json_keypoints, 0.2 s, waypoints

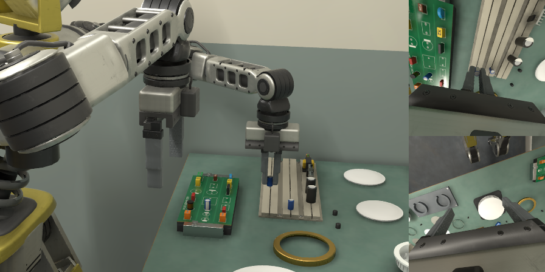R 313 -137 1070, 0 0 -100, 0 100 0, 110. L 430 298 876, 1 0 -100, 100 8 1, 12. Base. Camera 527 -961 1411, -18 93 -33, 98 20 2
{"right": {"points": [312.8, -137.4, 1189.6, 312.7, -202.4, 1069.7, 312.7, -72.4, 1069.6]}, "left": {"points": [429.5, 297.9, 996.2, 446.1, 299.6, 876.4, 414.6, 297.2, 876.1]}, "base": [0.0, 0.0, 0.000]}

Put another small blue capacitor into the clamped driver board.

{"right": {"points": [312.7, -137.3, 1189.7, 312.6, -202.4, 1069.7, 312.7, -72.4, 1069.7]}, "left": {"points": [388.4, 264.1, 996.5, 398.7, 264.7, 876.5, 378.7, 263.2, 876.5]}}
